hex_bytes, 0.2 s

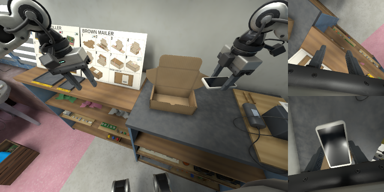R 302 247 321, 1 100 9, 6 8 -99, 61. L -217 241 291, 17 99 2, -98 17 -13, 50. Base. Camera 1233, 0 72 69, 100 0 0

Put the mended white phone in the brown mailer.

6518A38E98BA84198C8878008008008008008008BB800800800
